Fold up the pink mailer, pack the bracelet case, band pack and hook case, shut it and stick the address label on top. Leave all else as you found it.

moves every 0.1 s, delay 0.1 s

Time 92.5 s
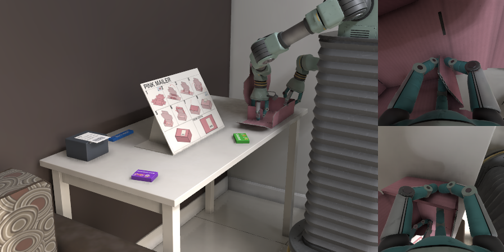C518 R625644798472595516543527414016t500484643i509498639m479509643e710594790 L582650763499600500471500404001t500515645i505502645m495502645e574562700

hold
hold
Rm527481482
R499499499500500500500
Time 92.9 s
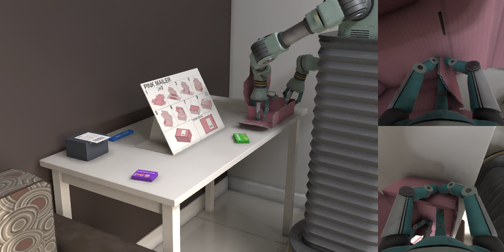C518 R625644798472595516543527414015t500485643i509498639m479509643e710594790 L582650763499600500471500404001t500515645i505502645m495502645e574562700

Ri485506494m527480481
hold
hold
Rt500520489i482502492m526481481
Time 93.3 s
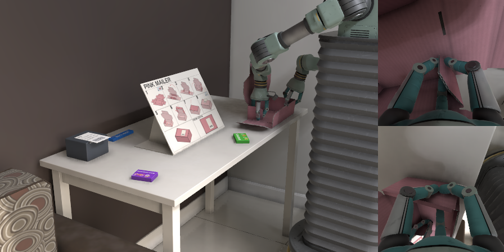C518 R625644798472595516543527414008t500488642i508500639m485506641e711594790 L582650763499600500471500404001t500515645i505502645m495502645e574562700

Ri482500492m522484484
Rt500516491i484498492m522485484 Li479508486m521508486
Rt500507495i492499496m511492493
Rt500500499i500500499m501500499 Li478508486
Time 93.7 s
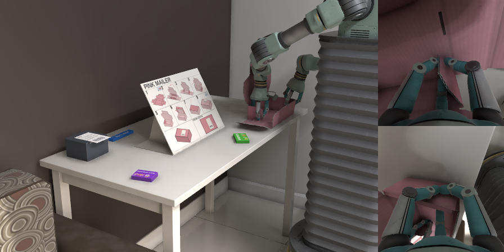C518 R625644798472595517543528414005t500490642i507500640m487505642e711594790 L582650763499600500471500404001t500515645i505502645m495502645e574562700

R499503497
R500508497500500499500m501499499
R500512497
R500515497
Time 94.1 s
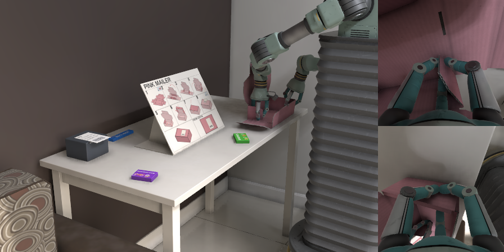C518 R625645798472595517543528414008t500487642i508499639m485505642e711594790 L582650763499600500471500404001t500515645i505502645m495502645e574562700

R499513497t500503499i498501500m502499499
Rt500504499m503499499
Rt500505498
Ri497501500
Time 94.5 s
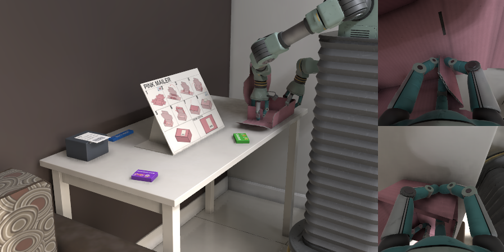C518 R625648798473595517543528414008t500487642i508499639m485505642e711594789 L582650763499600500471500404001t500515645i505502645m495502645e574562700

Rm504499498
Rt500502500i501505503m500502502
Rt500492504i504508507m494507505
Rt500491504
Ri501504504
Ri497501501
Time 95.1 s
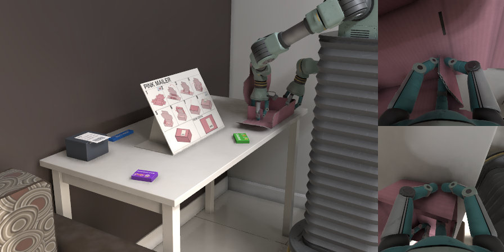C518 R625649797473595517543528414019t500482645i513504645m481510646e711594789 L582650763499600500471500404001t500515645i505502645m495502645e574562700

Ri495501500m499501500
Ri494500500
Ri493500500
hold
Ri492499499
Rt500505498i488497494m507496497
Rt500516493i476490484m520488490
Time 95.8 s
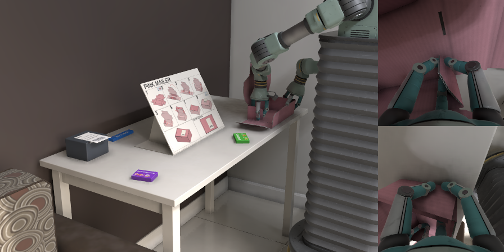C518 R625649797473595517543528414022t500479646i512502649m480512646e711594789 L582650763499600500471500404001t500515645i505502645m495502645e574562700

R499500499t500524487i466485471m530483480
Rt500521488i467486472m525485482
Rt500519489i470489475m524486482
hold
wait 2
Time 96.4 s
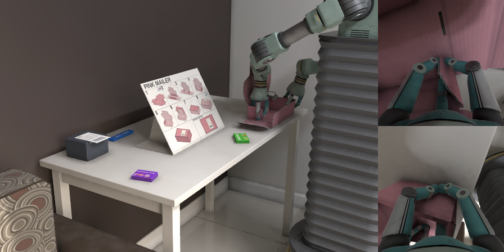C518 R625649798473595517543528414005t500488643i505497644m489507642e711594789 L582650763499600500471500404001t500515645i505502645m495502645e574562700

R498497498
hold
hold
R498497498i470490476m524486482
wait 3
L501511496t500489495i484506491m516506491
L501508496t500497499i495502498m505502498
L501504496t500501500i501500500m499500500
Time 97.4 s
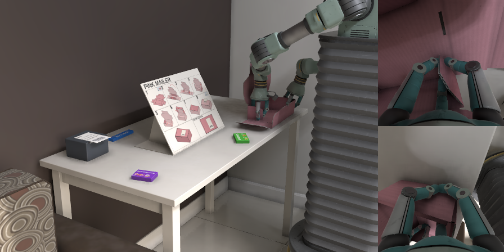C518 R625649798473595517543528414005t500488643i505497644m489507643e711594789 L582650763499600500471500404001t500515645i505502645m495502645e574562700

Ri469491476m525485481 L501498496t500502500i502499500m498499500
L502483495
Ri470491476 L503466496i501499500
L505452500
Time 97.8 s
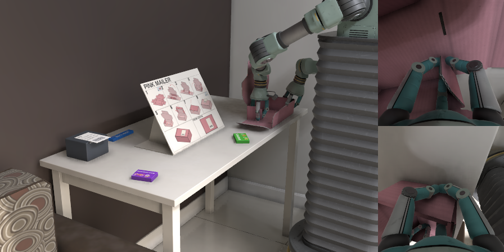C518 R625649798473595516543527414004t500489643i505498644m488507643e711594789 L582650762499600500471500404006t500519646i507501646m492501646e573561699

L507450504
L512456512505501498500t500499499
L515463520510503495500
L521472530518505492500i501499500m499498500
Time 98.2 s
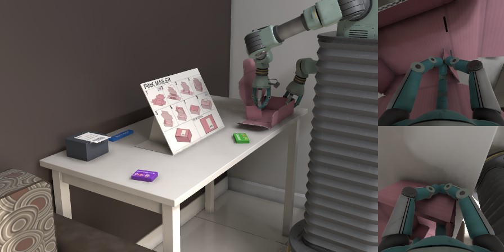C518 R625649797473595516543527414004t500489643i505498644m488507643e711594789 L584634764500600501471501404006t500518646i508500646m492501646e567552698

Rt500515491i472493480m523486483 L525479538523506490500t500499501i505494501m495494501
Rt500510495i478496487m517489489 L530485545527507489500t500498501m495493501
L531487549528507489500t500497501i504494501
Ri478496486m517489488 L532489551529508489500m498497500
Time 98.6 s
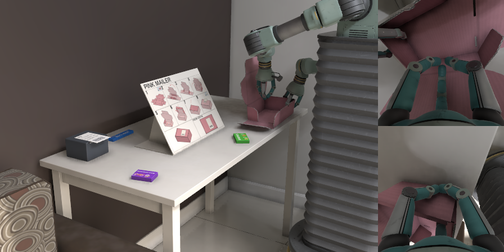C518 R625649797473595516543527414005t500488643i505498645m488507643e711594789 L592626777511596524467527410010t500517646i511496646m489496646e567554696

Rt500511494m518489488 L532492550528507490500
L530495547523506492500
L528498544517504494500
Ri477497486 L526500541510502496500
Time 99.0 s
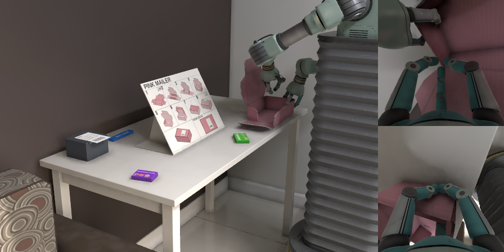C518 R625649797473595516543527414005t500488643i505498645m488507643e711594789 L603623795526582551465557426013t500515646i513493647m487493646e573564696

Rm518488488 L524504536
L516503524
hold
Rm518488487
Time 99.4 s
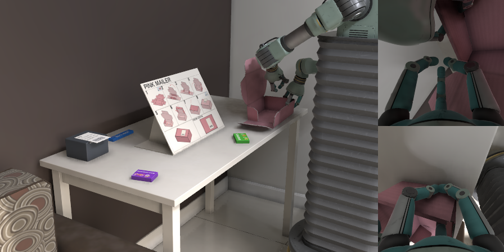C518 R625649797473595516543527414005t500488643i505498645m488507643e711594789 L611624808530577557465564432013t500515646i513493647m487493646e582567706

hold
hold
L501498498
L501500499
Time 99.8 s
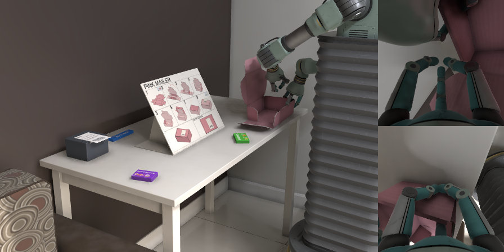C518 R625649797473595517543527414005t500488643i505498645m488507643e711594789 L612624809529577557466564432013t500515646i513493647m487493646e582567706

L501506498
Ri478498486 L500513497
L500516497
L500515498
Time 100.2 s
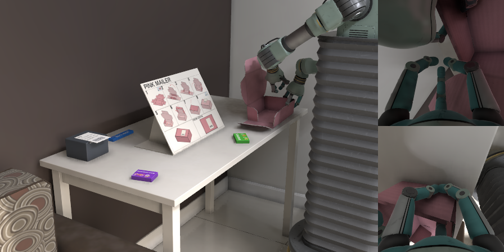C518 R625649797473595516543527414005t500488643i505498645m488507643e711594789 L612626809529577557466564432013t500515646i513493647m487493646e583568706

L500512498
Rm518487487 L500511498
L499509497
L499509497
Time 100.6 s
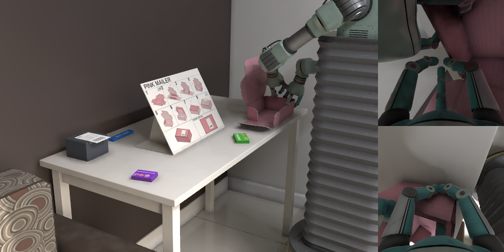C518 R625649797473595516543527414005t500488643i505498645m488507643e711594789 L612631808529576557466564432012t500513646i513493647m487493646e585570706

Ri478498487 L499509497
L499510497t500507504
Lt500510505
Rt500513492i475496483m521486483 Lt500513506
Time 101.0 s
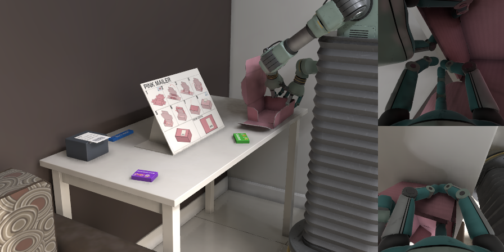C518 R625649797473595517543527414005t500488643i505498645m488507643e711594789 L611633808529576557466565432007t500506642i513493647m487493646e586571706

Rt500516490i472495480m524484480 Lt500516508
Rt500518489i470493477m526483478 Lt500518508
Lt500520508
Lt500521508
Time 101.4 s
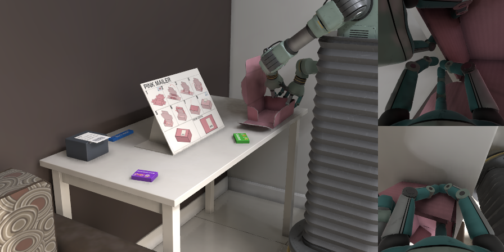C518 R625649797473595517543527414004t500489643i505498645m488507643e711594789 L611633808529576557466565432007t500506643i513493647m487493646e586571706

Lt500523509
Rt500513492i478491484m520486484 Lt500524509
Rt500505498i491498496m508495496 Lt500525509
Rt500499500i500501500m499500500 Lt500526508
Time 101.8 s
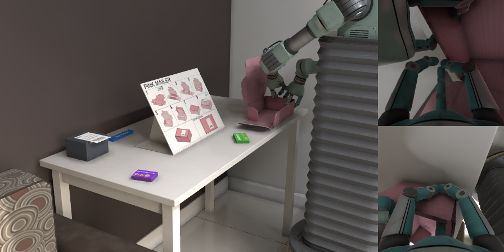C518 R625649797473595517543527414005t500489643i505498645m488507643e711594789 L611632808529576558466565432008t500508644i513493647m487493646e586571706

Rt500498500i501501500m498501500 Lt500527508
Rt500497499i502502499m498501499 Lt500528508
Rt500497499i503503499m497502499 Lt500528508
R500499499500500499500t500485502i518514500m487507502 Lt500529508
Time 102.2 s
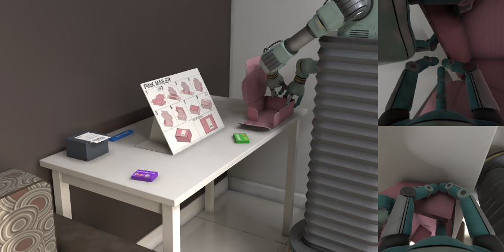C518 R625649797473595517543527414011t500485643i508499645m485509644e711594789 L612632808529576558466565432010t500510645i513493647m487493646e586570706

Rt500474503i530522500m479512503 Lt500529508
Rt500473503i531523500m477513503 Lt500530508
Rt500485501i518513500m486508501 Lt500531508
Rt500494500i506505500m495503500
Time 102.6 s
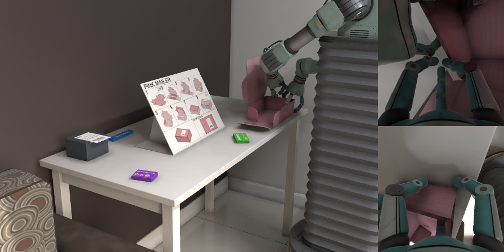C518 R625648797474595517543527414066t500458647i535519645m464520647e710594789 L612631809529576558466565432011t500511645i513493647m487493646e586570707

Ri503503501m499501500 Lt500532508
Ri503503502
Ri504503502
R500499500i504504502
R501490499 Lt500532507
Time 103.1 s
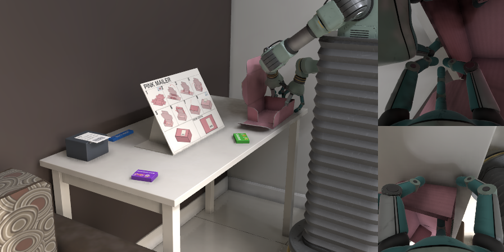C518 R625648797474595517543527414071t500456646i537521646m462522647e710594789 L612631809529576558466565432012t500513645i513493647m487493646e586570707

R502479499i505504501 L499512496
R502469499i503502500 L500506498
R502464499i499499499e498497506 L502499500
R501463499e496497506 L503493501t500529507
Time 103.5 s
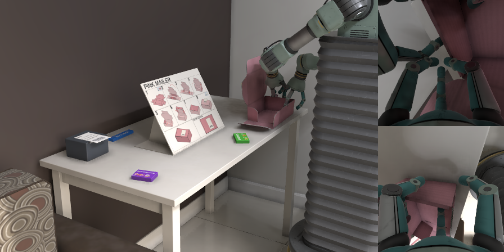C518 R626642797474595516543527414075t500456646i541524647m462522647e711594790 L612630809530576558466565432013t500517647i511493646m487493646e586570707

R500463498e494496506 L505488500t500525506i503499501
R500462497i499499500e492495508 L506484496t500518503
R500463497t500499500 L509482494t500509501i505498501
R500472497 L509485495t500495499i507498502
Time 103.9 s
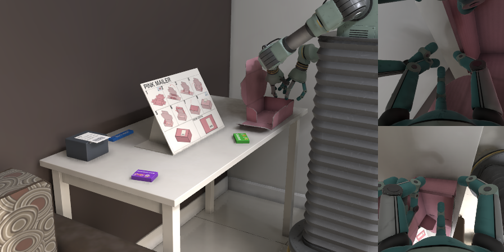C518 R626630797474595516542526413072t500457646i539523647m462522647e710592792 L612626810529577557466564431027t500539652i508493645m487493646e584568707

Rt500497500 L508491497t500480497i509499503
Lt500478495
Rt500496500 Lt500484495i512499504
Rt500495500 Lt500492497i513499504
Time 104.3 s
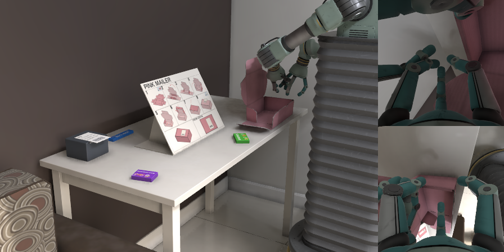C518 R627626797474595516542526413072t500458646i539523647m462522647e709591794 L613623809530576557466565432013t500520649i507492645m487493646e583567706

R497495499501498501500 L503501495499500501500t500501499i517497504m496497501
R499492505498498504500 L496500479493496503500t500511499i527492502m489493500
R501489512494498508500t500494501 L489500460485491505500t500520500i537487500m483489500
R504487518492499510500 L483499445480487506500t500525500i545482497m478487500
